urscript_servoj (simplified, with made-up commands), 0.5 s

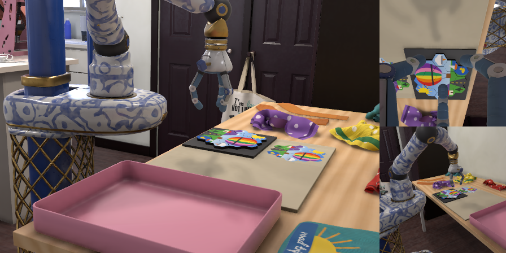R joints -95 -53 -94 120 -59 69 -107, 413 -152 148, 1 0 -100, -70 71 -1, 61, tips 0 -38 146, 33 19 147, -33 19 146. Torso joints 535. Base. Camera 565 -1330 382, -18 95 -24, 98 19 3
servoj([-1.6609, -0.9305, -1.6464, 2.0858, -1.0271, 1.2068, -1.8709])
rq_move(146)
set_thumb([0.000, -0.038, 0.146])
set_index([0.033, 0.019, 0.147])
set_middle([-0.033, 0.019, 0.146])
set_torso([0.535])
set_base([0.000, 0.000, 0.0000])

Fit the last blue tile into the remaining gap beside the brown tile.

halt
